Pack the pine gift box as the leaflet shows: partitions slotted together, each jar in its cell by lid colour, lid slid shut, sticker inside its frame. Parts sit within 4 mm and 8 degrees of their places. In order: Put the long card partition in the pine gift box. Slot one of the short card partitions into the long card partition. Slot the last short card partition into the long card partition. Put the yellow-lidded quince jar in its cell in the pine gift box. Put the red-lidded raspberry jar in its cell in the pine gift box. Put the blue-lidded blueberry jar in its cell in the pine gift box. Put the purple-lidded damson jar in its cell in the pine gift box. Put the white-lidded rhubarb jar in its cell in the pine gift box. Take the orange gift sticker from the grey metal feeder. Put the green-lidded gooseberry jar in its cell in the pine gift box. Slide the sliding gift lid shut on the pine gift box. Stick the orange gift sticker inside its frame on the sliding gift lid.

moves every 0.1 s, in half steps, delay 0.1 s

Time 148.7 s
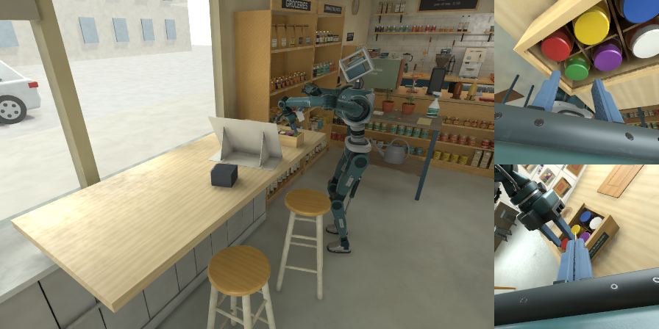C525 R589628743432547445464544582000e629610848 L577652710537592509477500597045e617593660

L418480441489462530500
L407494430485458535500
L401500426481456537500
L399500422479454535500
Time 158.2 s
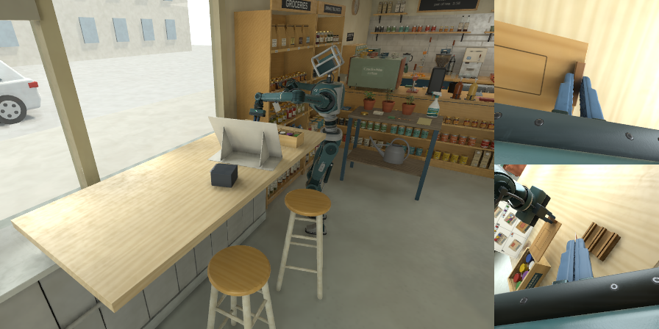C525 R555628811428547449469544584000e602610914 L513658748483594470414500550011e582597718

L504498500500504500500
L508498502500506500500
L508500502
L506500502498504500500
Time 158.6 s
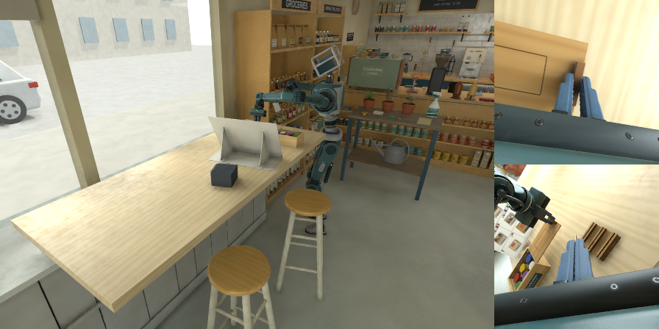C525 R555628811428547449469544584000e601610914 L514658748482594471415500553011e583597717

L508500502498504500500
L508500500500502500500
L510500496
L510500494
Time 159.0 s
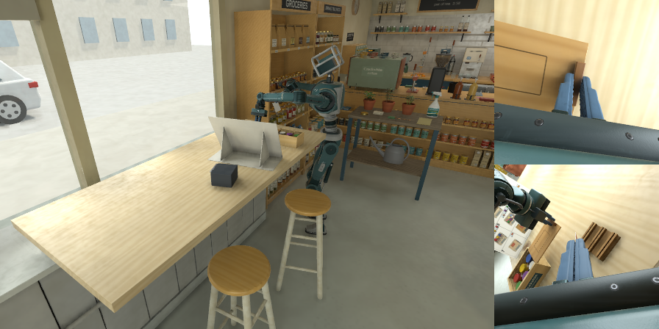C525 R555628811428547449469544584000e601610914 L516658748481594471416500555011e583597716

L510500492
L508498494
L508498494
L506500496
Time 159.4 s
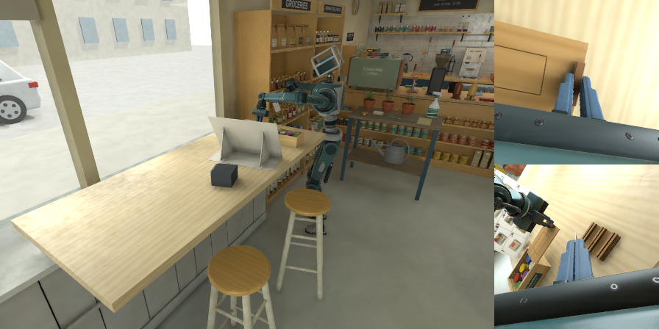C525 R555628811428547449469544584000e601610914 L518658747481594471417500555011e585598714

hold
hold
L516500491500500500514
L533500477500500500505
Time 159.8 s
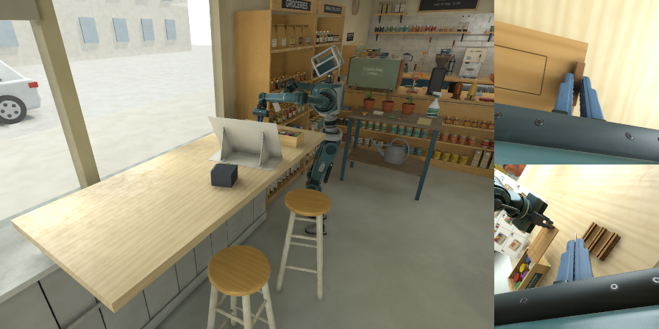C525 R555628811428547449469544584000e601610914 L519658746481594471417500555011e586598713

L547500468
L558502460500500498500
L558502460
L556500462
